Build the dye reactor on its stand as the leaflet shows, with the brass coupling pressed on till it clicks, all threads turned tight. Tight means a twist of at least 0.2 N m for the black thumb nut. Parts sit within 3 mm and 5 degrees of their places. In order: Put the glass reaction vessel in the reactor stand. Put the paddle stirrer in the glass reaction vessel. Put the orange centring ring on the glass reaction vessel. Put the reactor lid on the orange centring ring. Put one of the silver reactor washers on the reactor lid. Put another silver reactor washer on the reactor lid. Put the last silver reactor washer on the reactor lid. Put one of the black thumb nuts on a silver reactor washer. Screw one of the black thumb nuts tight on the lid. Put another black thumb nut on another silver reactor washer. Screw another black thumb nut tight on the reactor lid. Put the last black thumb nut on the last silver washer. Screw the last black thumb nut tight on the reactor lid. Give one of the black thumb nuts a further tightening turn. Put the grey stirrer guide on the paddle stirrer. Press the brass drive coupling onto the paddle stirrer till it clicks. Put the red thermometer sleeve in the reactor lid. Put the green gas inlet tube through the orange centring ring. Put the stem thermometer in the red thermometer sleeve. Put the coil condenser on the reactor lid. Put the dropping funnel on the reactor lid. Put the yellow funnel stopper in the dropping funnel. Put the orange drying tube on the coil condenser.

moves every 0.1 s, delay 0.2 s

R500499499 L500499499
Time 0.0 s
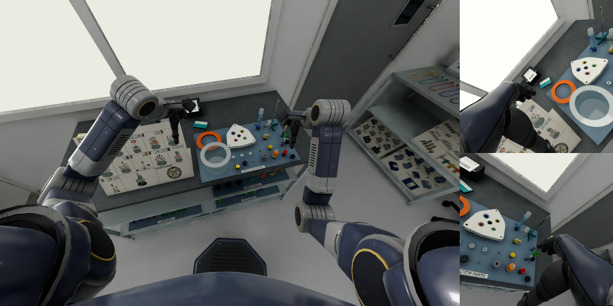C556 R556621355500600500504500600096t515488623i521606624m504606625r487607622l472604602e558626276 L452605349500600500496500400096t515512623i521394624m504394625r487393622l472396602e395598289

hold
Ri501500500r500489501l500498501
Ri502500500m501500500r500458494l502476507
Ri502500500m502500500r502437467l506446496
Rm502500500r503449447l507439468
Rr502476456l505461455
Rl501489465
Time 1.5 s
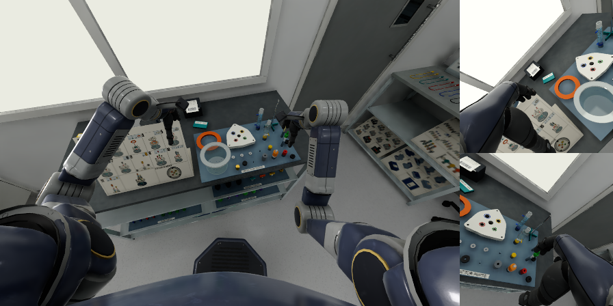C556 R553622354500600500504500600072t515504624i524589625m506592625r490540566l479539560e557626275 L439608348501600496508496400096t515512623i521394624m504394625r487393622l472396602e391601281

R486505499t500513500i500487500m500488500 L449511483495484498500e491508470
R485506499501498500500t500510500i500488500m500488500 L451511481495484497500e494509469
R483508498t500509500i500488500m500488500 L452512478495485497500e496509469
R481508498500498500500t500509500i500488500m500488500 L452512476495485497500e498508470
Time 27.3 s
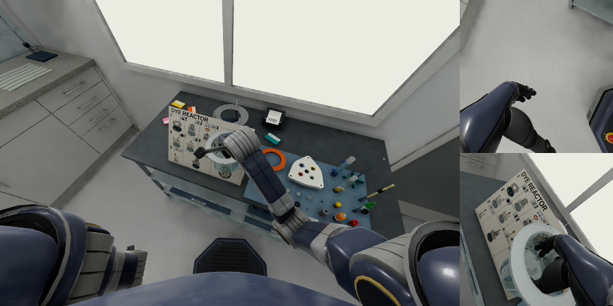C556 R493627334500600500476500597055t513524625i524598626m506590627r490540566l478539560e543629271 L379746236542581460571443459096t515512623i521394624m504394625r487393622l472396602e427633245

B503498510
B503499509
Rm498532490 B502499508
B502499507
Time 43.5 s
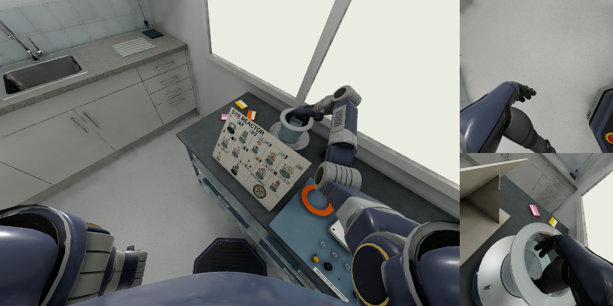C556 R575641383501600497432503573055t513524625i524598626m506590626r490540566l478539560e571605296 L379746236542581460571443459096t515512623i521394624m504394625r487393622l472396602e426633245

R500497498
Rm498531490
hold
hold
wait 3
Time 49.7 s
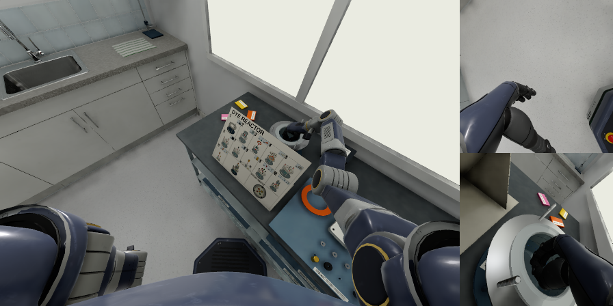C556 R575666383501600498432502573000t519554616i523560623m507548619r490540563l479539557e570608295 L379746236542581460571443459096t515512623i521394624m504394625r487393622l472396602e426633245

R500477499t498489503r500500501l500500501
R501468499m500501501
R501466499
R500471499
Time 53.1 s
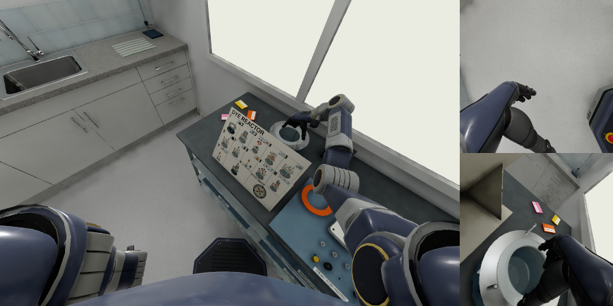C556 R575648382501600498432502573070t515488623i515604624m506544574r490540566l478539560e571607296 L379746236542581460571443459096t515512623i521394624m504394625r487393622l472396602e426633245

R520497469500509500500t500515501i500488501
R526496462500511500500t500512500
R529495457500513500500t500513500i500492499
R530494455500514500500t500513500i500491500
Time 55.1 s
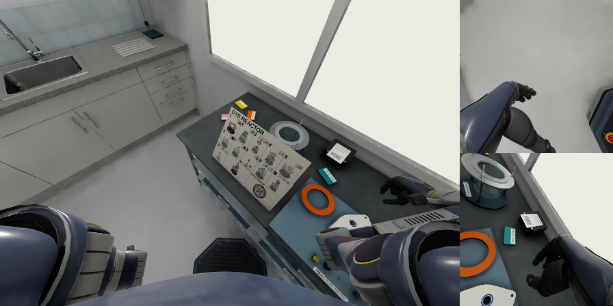C555 R637638292500600500525500597010t515529624i515564626m506544574r490540566l479539560e572629257 L379746237542581460571443459096t515512623i521394624m504394625r487393622l472396602e426633245

R530494455500514500500
R530494454500514500500
R531494454500515499500
R531495455500515499500
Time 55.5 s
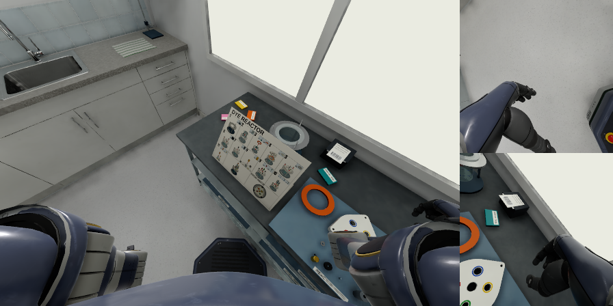C555 R650635272500600500545500589010t515529624i515564626m506544574r490540566l479539560e580627255 L379746237542581460571443459096t515512623i521394624m504394625r487393622l472396602e426633245

R530495455500514500500
R529494455500514500500
R527494458500513499500
R524495464499511499500
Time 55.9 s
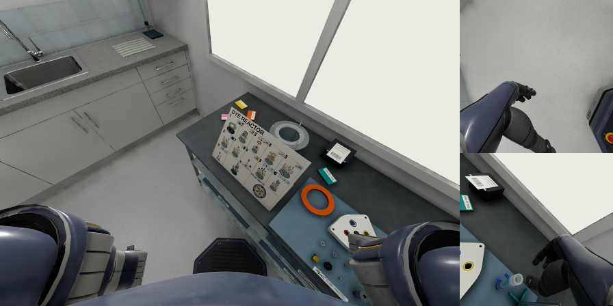C555 R663633252500600501564500577010t515529624i515564626m506544574r490540566l479539560e589622252 L378746237542581460571443459096t515512623i521394624m504394625r487393622l472396602e426633246

R518497473499509499500
R512497482500506499500
R505498492500503500500
R501499498
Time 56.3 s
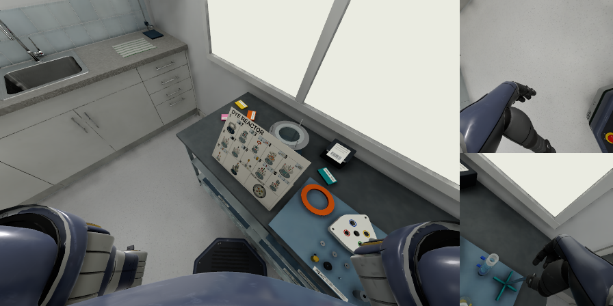C555 R672632240500600500574500568010t515529624i515564626m506544574r490540566l479539560e595618248 L378746237542581460571443459096t515512623i521394624m504394625r487393622l472396602e426633246

hold
hold
hold
hold
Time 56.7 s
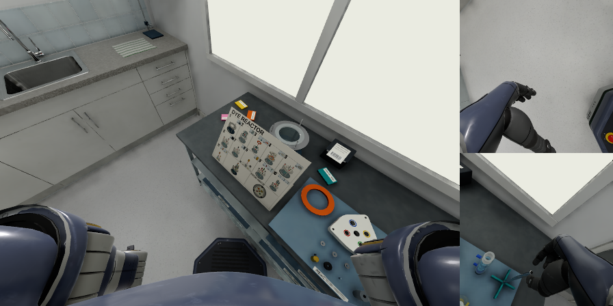C555 R672632240500600500574500567010t515529624i515564626m506544574r490540566l479539560e596618248 L378746237542581460571443459096t515512623i521394624m504394625r487393622l472396602e426633246

hold
R499500500
hold
R499499500
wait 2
R500507497
R501515495
R500517496
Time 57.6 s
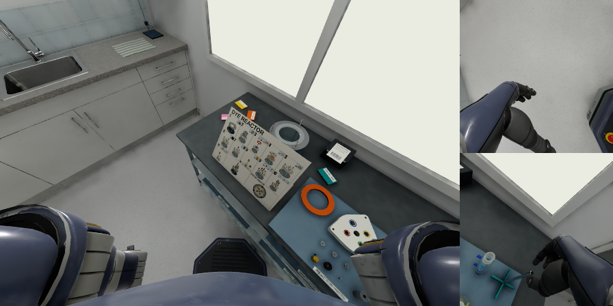C555 R672633240500600500574500567010t515529624i515564626m506544574r490540566l479539560e595618248 L378746237542581460571443459096t515512623i521394624m504394625r487393622l472396602e426633246

R500514499
R499508500
hold
hold
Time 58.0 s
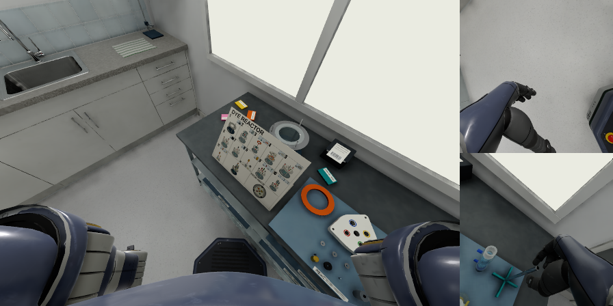C555 R672639239500600500574500567010t515529624i515564626m506544574r490540566l479539560e593620248 L378746237542581460571443459096t515512623i521394624m504394625r487393622l472396602e426633246

Rt500504500i500495500
R500500499t500505500i501494500
Rt500505500i501493500
Rt500504500i501493500
Rt500504500i501494500
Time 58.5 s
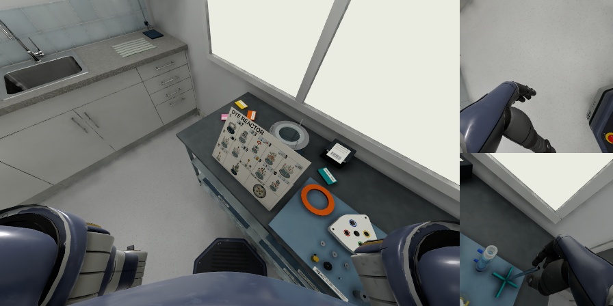C555 R672639239500600500574500567004t515532624i516560626m506544574r490540566l479539560e593620248 L378746237542581460571443459096t515512623i521394624m504394625r487393622l472396602e426633246

Rt500504500i501493499
Rt500502500i500498499
Rt500504499i500494498m500500499r500500499l500500499
Rt500506497i501492497m500500497r500500497l500500497
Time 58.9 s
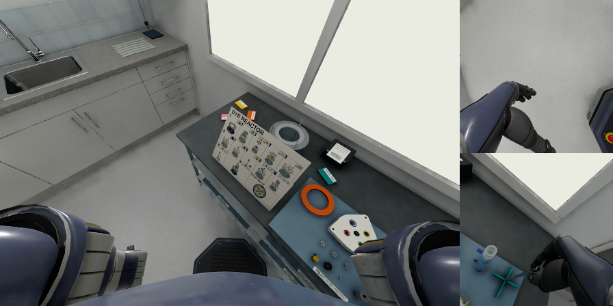C555 R672639239500600500574500567000t515535625i517555626m506544574r490540566l479539560e593620248 L378746237542581460571443459096t515512623i521394624m504394625r487393622l472396602e426633246

R499498500
R499495500t501507498i502491498m500500497r500500497
R499491500t501508498i501492498m500500497r500500497l501501498
R500488499m500500497l501501498
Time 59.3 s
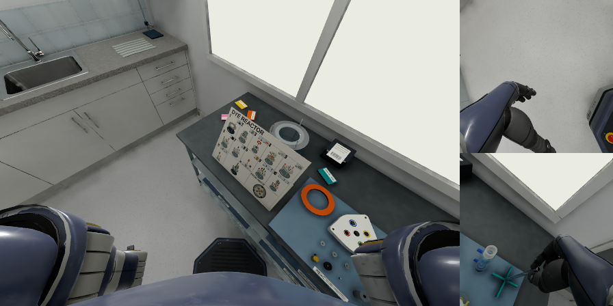C555 R672639239500600500574500567000t515535624i517553626m506544572r490540563l479539557e593620248 L378746237542581460571443459096t515512623i521394624m504394625r487393622l472396602e426633246

R500486499m500500497r500500497l501501498
R499485500i501494498m500500497l500500498
R499485500i501495498m500500497r500501498l500500498
R499485499
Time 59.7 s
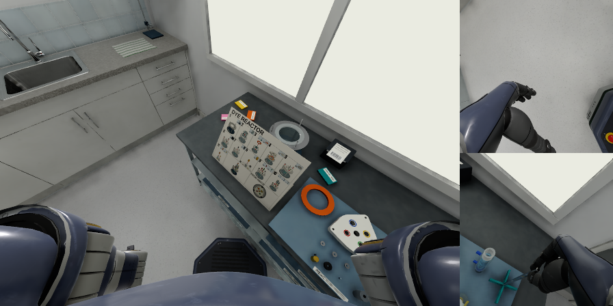C555 R672634239500600500574500567000t515534625i517552626m506544568r490540560l479540555e595618248 L378746237542581460571443459096t515512623i521394624m504394625r487393622l472396602e426633246

R499487499
R500489499m500501499r499501498l500501499
R500492499
R499495499
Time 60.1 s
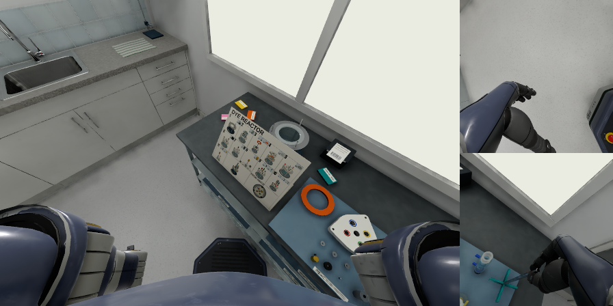C555 R672628239500600500574500567000t515534625i517551625m506544565r490541559l479540553e598616248 L378746237542581460571443459096t515512623i521394624m504394625r487393622l472396602e426633246

hold
hold
R499499500
hold
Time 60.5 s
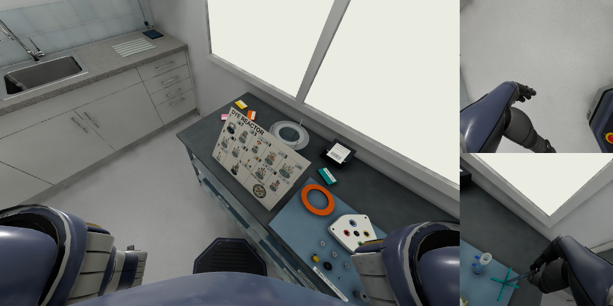C555 R672627239500600500574500567000t515534625i517551625m506545565r490542557l478541552e598616248 L378746237542581460571443459096t515512623i521394624m504394625r487393622l472396602e426633246

hold
R500496500t503510497
R499493499
R499488499
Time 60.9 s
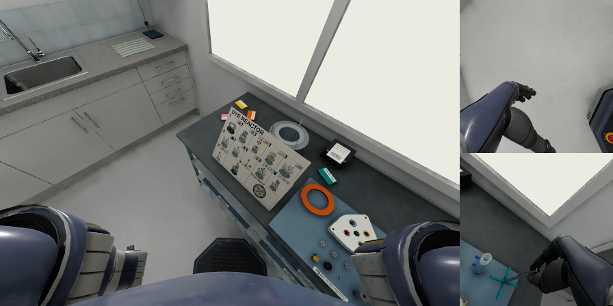C555 R672627239500600500574500567000t515534625i517551625m506545565r490542557l478541552e598616248 L378746237542581460571443459096t515512623i521394624m504394625r487393622l472396602e426633246

R499482500
R499476501
R497471503
R495464506
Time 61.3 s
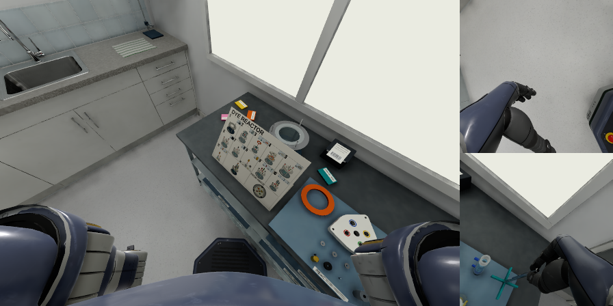C555 R672621239500600500574500567000t516534625i517551625m506545565r490542557l478541552e601613248 L378746237542581460571443459096t515512623i521394624m504394625r487393622l472396602e426633246

R493461509
R491466511
R491472512500501500500e505494494
R491476512e501500472
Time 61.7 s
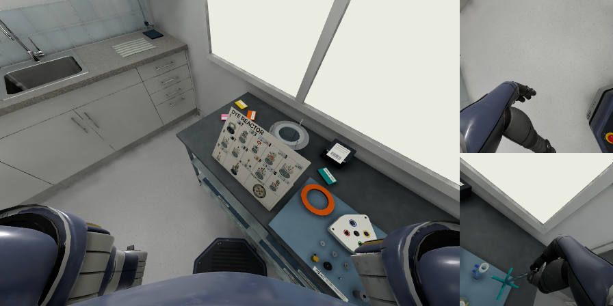C555 R670606242501600500574500567000t516534625i517551625m506545565r490542557l478541552e607607249 L378746237542581460571443459096t515512623i521394624m504394625r487393622l472396602e426633246

R488475516e499502458
R482474524501501500500e500498458
R477476532e500496468
R473482538501501501500e501495480
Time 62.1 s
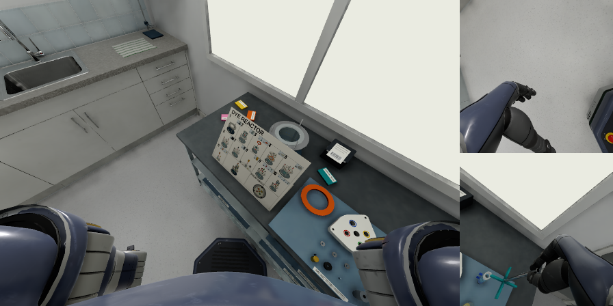C555 R664593251501600499575500566000t516534625i517551625m506545565r490542557l478541552e607606234 L378746237542581460571443459096t515512623i521394624m504394625r487393622l472396602e426633246

R471487542501501501500e501496490
R470491543501501500500e502497497
R470495544501501500500e502498503
R470498544501502500500e504497508
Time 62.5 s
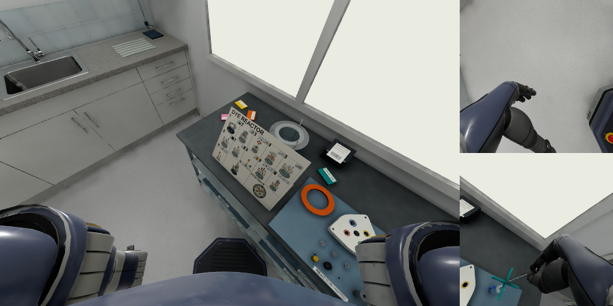C555 R654588266501600499576500565000t516534625i517551625m506545565r490542557l478541552e607604229 L379746237542581460571443459096t515512623i521394624m504394625r487393622l472396602e426633246

R470498544e506495511
R470499543501501501500e507494513
R470499543501502501500e508492516
R469500544501502500500e509490519
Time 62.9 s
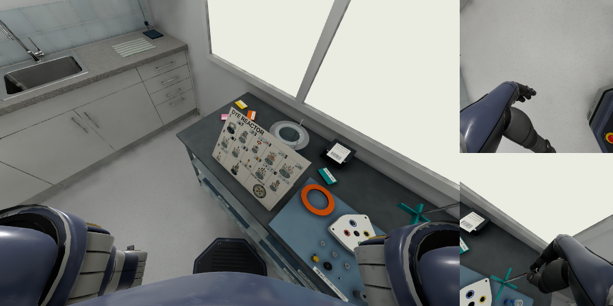C555 R641587286501600500578499563000t516534625i517551625m506545565r490542557l478541552e610602233 L378746237542581460571443459096t515512623i521394624m504394625r487393622l472396602e426633246

R469499544e510486522
R470499543501501500500e509485525
R470499543501502500500e508484529
R470499543e509479529
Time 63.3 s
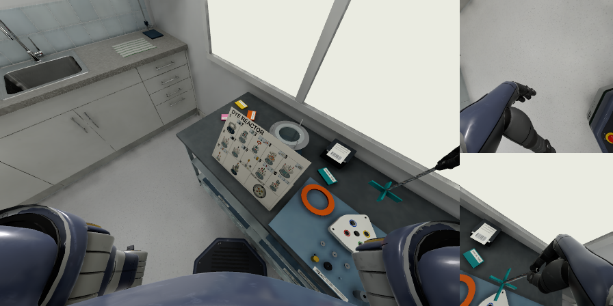C555 R628587305501600500579499561000t516534625i517551625m506545565r490542557l478541552e614596243 L378746237542581460571443459096t515512623i521394624m504394625r487393622l472396602e426633245

R470499543501501500500e510471526
R470499543501502500500e510464525
R469499543e508461527
R469500542501501500500e503460531
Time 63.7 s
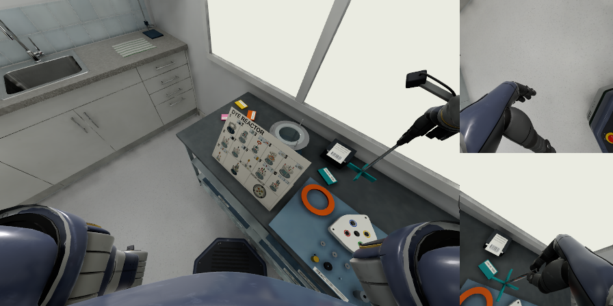C555 R615588325501600501581498559000t516534625i517551625m506545565r490542557l478541552e618584255 L379746237542581460571443459096t515512623i521394624m504394625r487393622l472396602e426633245

R470500542501502500500e499459533
R470499543e493457536
R470498543501501501500e486466540
R470498542501502501500e480481542
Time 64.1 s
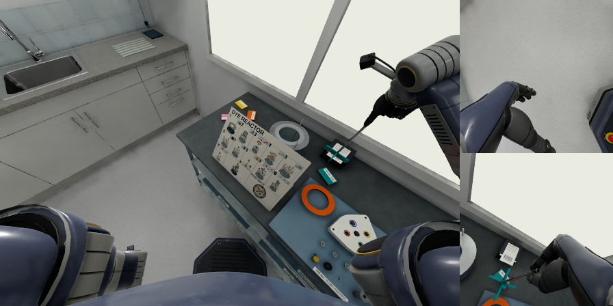C555 R602588344502600501582498557000t516534625i517551625m506545565r490542557l478541552e618565270 L378746237542581460571443459096t515512623i521394624m504394625r487393622l472396602e426633245

R470501542e475491543
R470503542501501500500e471494541
R472506540501501499500
R474510536501501499500
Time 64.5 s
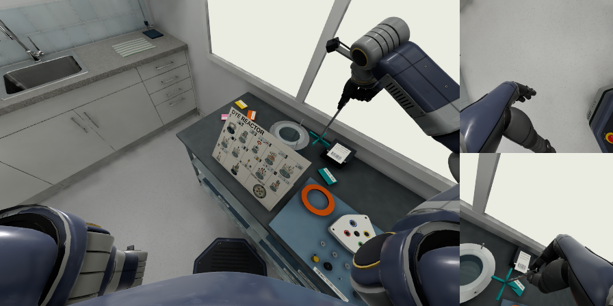C556 R589588364501600501584499555000t516534625i517551625m506545565r490542557l478541552e608559288 L379746236542581460571443459096t515512623i521394624m504394625r487393622l472396602e426633245

R478514531501501500500
R482516526501501500500
R486517520501501500500
R489518515
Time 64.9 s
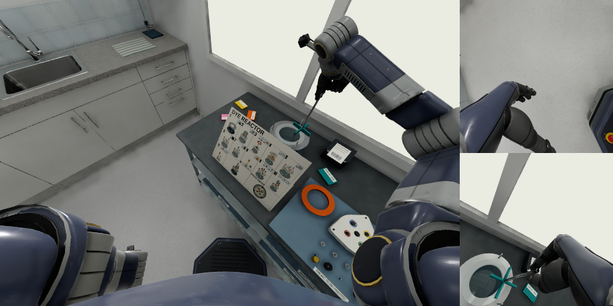C556 R579594380502600502585498553000t516534625i517551625m506545565r490542557l478541552e596561300 L379746236542581460571443459096t515512623i521394624m504394625r487393622l472396602e427633245

R493517510e489505508
R496514505t500510497i500496499e494504504
R499510501e498504501
R500506499
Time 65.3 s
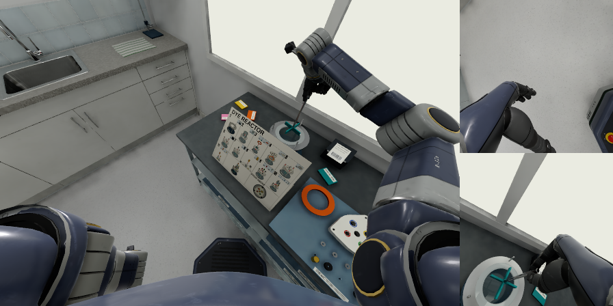C556 R575601386502600502585498553000t516534625i517551625m506545565r490542557l478541552e591563304 L379746236542581460571443459096t515512623i521394624m504394625r487393622l472396602e427633245

R500502498
R500500498t502510497
hold
hold
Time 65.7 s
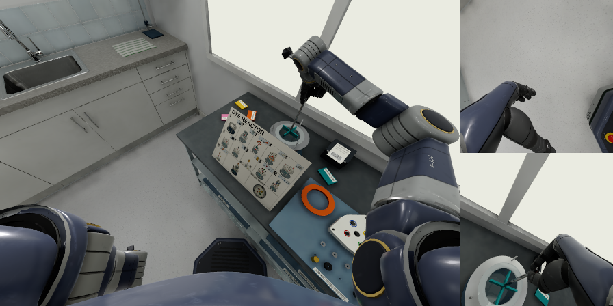C556 R574604387502600502585497553000t515535624i516553626m506545565r490542557l478541552e591565304 L379746236542581460571443459096t515512623i521394624m504394625r487393622l472396602e426633245

hold
hold
hold
R501498498
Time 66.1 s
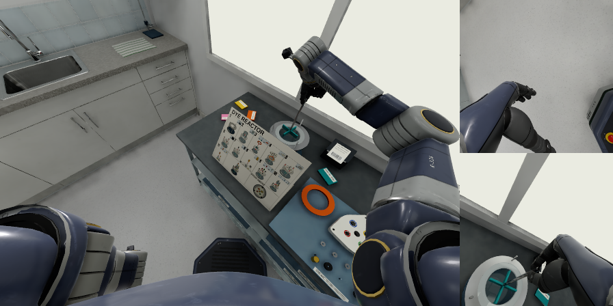C556 R574604387502600502585497553000t515536624i516553626m506545565r490542557l478541552e591565303 L379746236542581460571443459096t515512623i521394624m504394625r487393622l472396602e426633245

hold
hold
hold
hold
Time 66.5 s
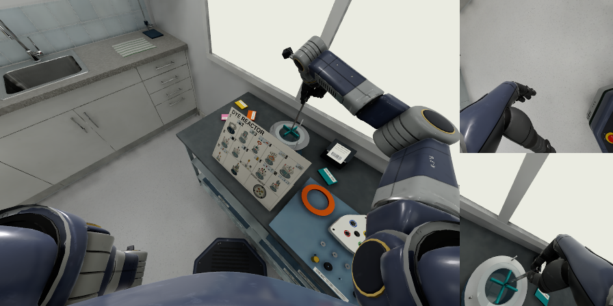C556 R574604386502600502585497553000t515536624i516553626m506545565r490542557l478541552e591564303 L379746236542581460571443459096t515512623i521394624m504394625r487393622l472396602e426633245

hold
R501499499500499500500
R501499499500498500500
R501500499501498500500
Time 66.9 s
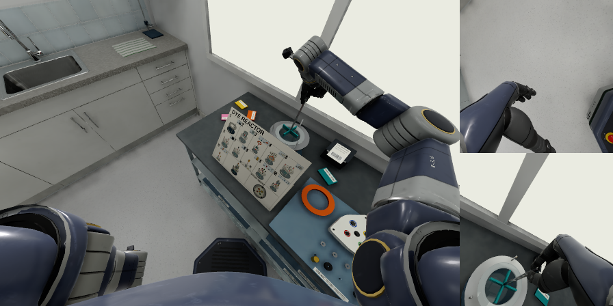C556 R574604386502600502585497553000t515536624i516553626m506545565r490542557l478541552e591564303 L379746236542581460571443459096t515512623i521394624m504394625r487393622l472396602e426633245

R501500499501498500500
R501499499500497500500
R500499499500497500500
R500499499501498500500
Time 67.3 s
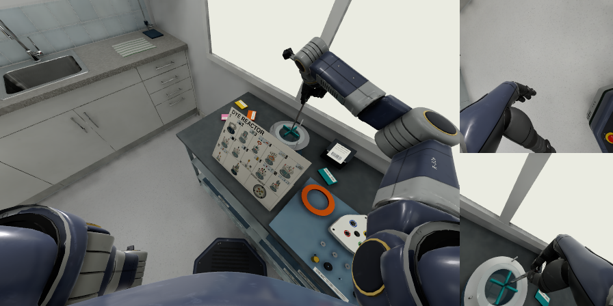C556 R575604387502600503583497556000t515536624i516553626m506545565r490542557l478541552e592565303 L379746236542581460571443459096t515512623i521394624m504394625r487393622l472396602e426633245

hold
R501499499500499500500
hold
hold
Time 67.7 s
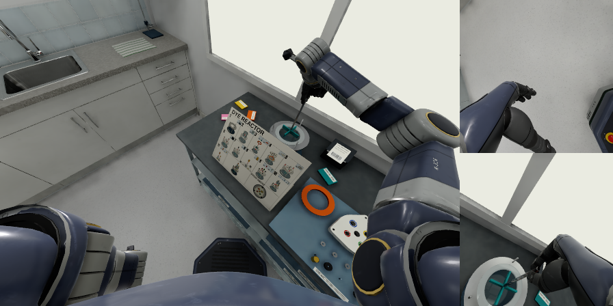C556 R575604387502600504581496558000t515536624i516553626m506545565r490542557l478541552e593565302 L379746236542581460571443459096t515512623i521394624m504394625r487393622l472396602e426633245

hold
R500501498501499499500
R500503497
R500505497
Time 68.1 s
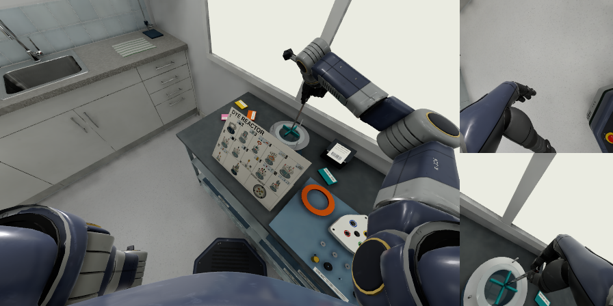C556 R575604387502600504581496559000t515536624i516553626m506545565r490542557l478541552e593565302 L379746236542581460571443459096t515512623i521394624m504394625r487393622l472396602e426633245

R500506498
R500506499
R500505499
R500503499
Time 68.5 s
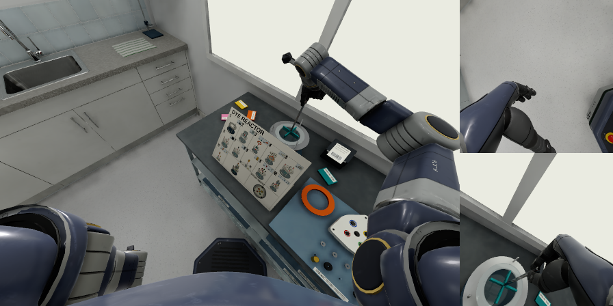C556 R575607386503600504580495559000t515536624i516553626m506545565r490542557l478541552e594567301 L379746236542581460571443459096t515512623i521394624m504394625r487393622l472396602e426633245

hold
hold
hold
R500508498
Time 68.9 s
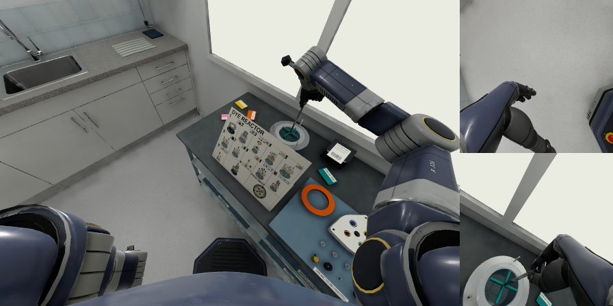C556 R575609387503600504580495559000t515536624i516553626m506545565r490542557l478541552e593568301 L379746236542581460571443459096t515512623i521394624m504394625r487393622l472396602e426633245

R500518498
R501524499e500510498
R501526499e499510499
R500527498e499514497
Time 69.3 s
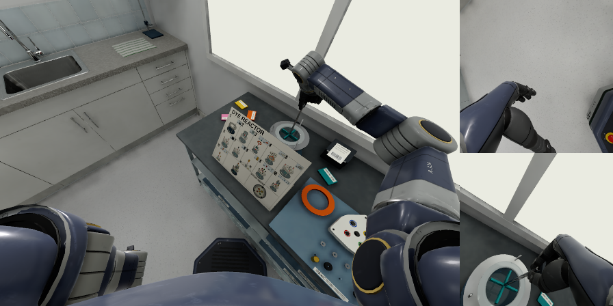C556 R575614386503600504580495559000t515536624i516553626m506545565r490542557l478541552e594571301 L379746236542581460571443459096t515512623i521394624m504394625r487393622l472396602e426633245

R500528498e498514498
R500527499
R500525499
R500519499
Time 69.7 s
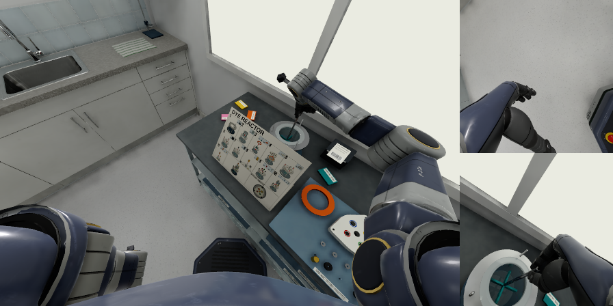C556 R575627386503600504580496559000t515536624i516553626m506545565r490542557l478541552e593577300 L379746236542581460571443459096t515512623i521394624m504394625r487393622l472396602e426633245

R500512498
R500505498
hold
hold
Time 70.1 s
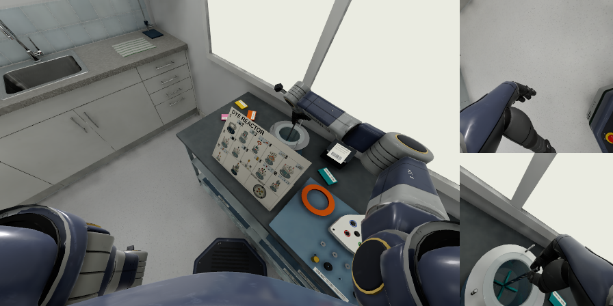C556 R575634386503600504580495559000t515536624i516553626m506545565r490542557l478541552e592580300 L379746236542581460571443459096t515512623i521394624m504394625r487393622l472396602e427633245

hold
R501501499t501506498i501495498
Rt500502500i500498500
R501500499t500499500i500501500
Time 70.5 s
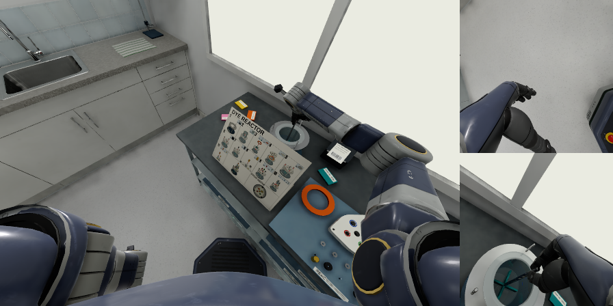C555 R575634386503600504580495559000t515536624i516553626m506545565r490542557l478541552e592580300 L379746236542581460571443459096t515512623i521394624m504394625r487393622l472396602e427633245

Rt500498500i500502500
Rt500497499i499503500
Rt500496500i499505500
Rt500487500i498514500m500500502r500499504l500499503
